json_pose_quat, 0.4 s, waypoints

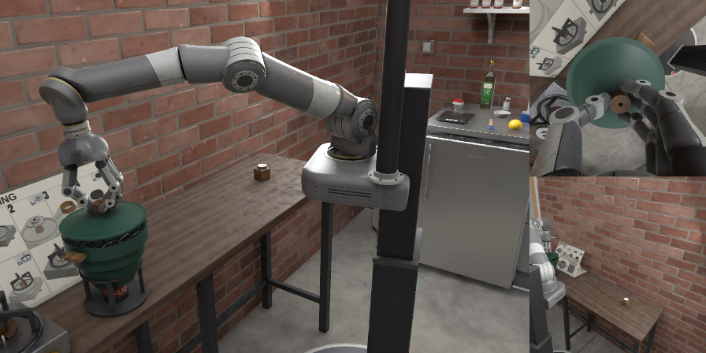R 590 446 280, -10 -6 -99, -86 -50 11, 29, tips 0 -23 175, 30 12 175, 0 29 179, -30 12 175. Camera -157 1295 762, 32 -87 -37, -94 -34 -2
{"arm": {"position": [0.590, 0.446, 0.280], "rotation": [0.049, 0.866, -0.497, -0.027], "gripper": 0.029, "thumb": [0.000, -0.023, 0.175], "index": [0.030, 0.012, 0.175], "middle": [0.000, 0.029, 0.179], "ring": [-0.030, 0.012, 0.175]}}

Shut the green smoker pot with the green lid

{"arm": {"position": [0.590, 0.445, 0.277], "rotation": [0.048, 0.866, -0.497, -0.027], "gripper": 0.014, "thumb": [0.000, -0.010, 0.171], "middle": [0.000, 0.007, 0.172], "ring": [-0.030, 0.013, 0.175]}}
